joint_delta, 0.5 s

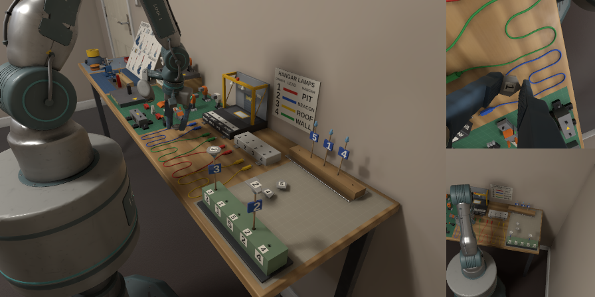R joints -35 28 132 34 24 -61, 317 268 873, -13 18 -97, -89 41 20, 30. Torso joints 187. Base. Camera 260 -640 1313, 22 83 -52, 96 -27 -2

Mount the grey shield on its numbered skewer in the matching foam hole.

R647470438402585575471
